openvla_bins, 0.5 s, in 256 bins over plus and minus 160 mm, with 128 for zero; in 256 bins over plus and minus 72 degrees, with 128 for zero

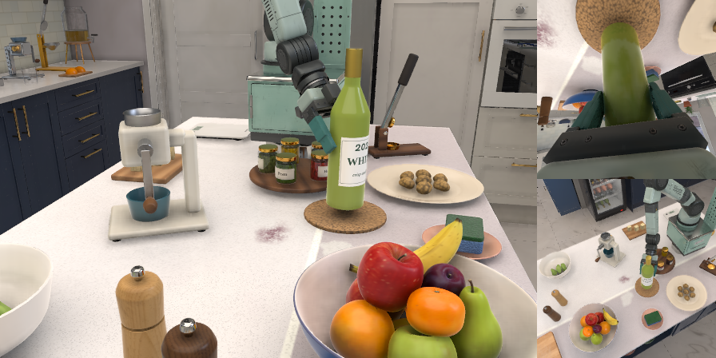R 155 -75 996, 42 87 -28, 80 -20 57, 77. Camera 434, -1 -94 -34

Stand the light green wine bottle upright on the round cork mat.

128 130 130 129 129 128 182
